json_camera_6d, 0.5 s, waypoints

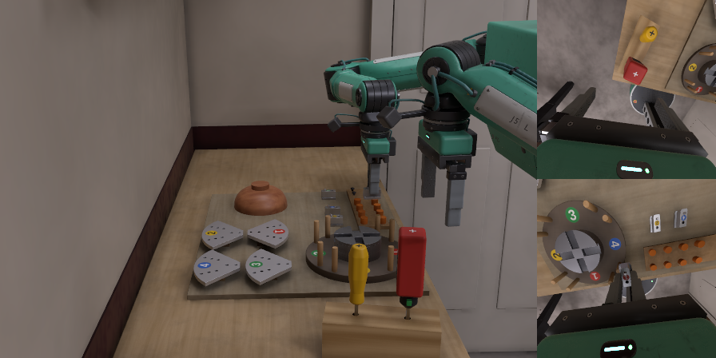R 238 17 1463, 2 95 33, 1 -33 95, 16. L 263 37 987, 3 95 32, -6 -32 94, 110. Base. Camera 635, -2 -95 -32
{"right": {"position": [0.238, 0.017, 1.463], "rotation": [-1.000, 0.013, 0.010, 0.005, -0.326, 0.945], "gripper": 0.016}, "left": {"position": [0.263, 0.037, 0.987], "rotation": [-0.998, 0.045, -0.052, -0.063, -0.321, 0.945], "gripper": 0.110}, "base": [0.000, 0.000, 0.000]}

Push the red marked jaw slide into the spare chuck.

{"right": {"position": [0.274, 0.088, 1.377], "rotation": [-1.000, 0.012, 0.009, 0.005, -0.320, 0.947], "gripper": 0.000}, "left": {"position": [0.264, 0.037, 0.987], "rotation": [-0.998, 0.042, -0.052, -0.063, -0.321, 0.945], "gripper": 0.110}, "base": [0.000, 0.000, 0.000]}
